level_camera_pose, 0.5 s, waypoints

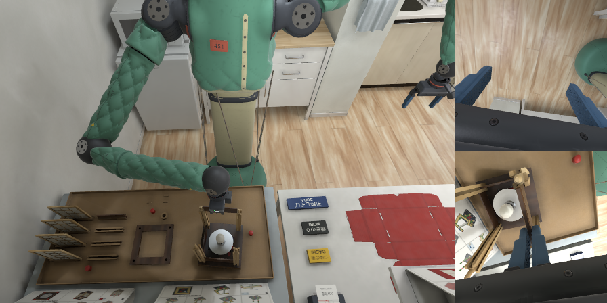R -57 869 356, 0 100 0, 8 0 100, 5. L 838 830 818, 0 100 0, -100 0 2, 110. Base. Camera 1146, -3 82 57, 100 3 0
R486717339500600500508500600005 L710708455500600500400500502110 B500500500

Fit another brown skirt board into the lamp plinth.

R486736339499600496508504600006
